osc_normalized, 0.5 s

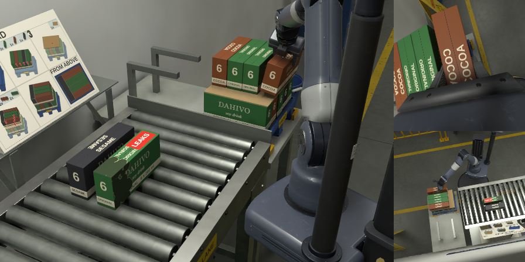R 493 -411 1051, 30 -46 -83, -93 -33 -16, 58. Base. Camera -423 886 1699, 62 -59 -52, -69 -73 0

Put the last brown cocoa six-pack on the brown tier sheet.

[0.025, -0.004, -0.103, -0.005, -0.002, 0.004, 0.13, 0.000, 0.000, 0.000]
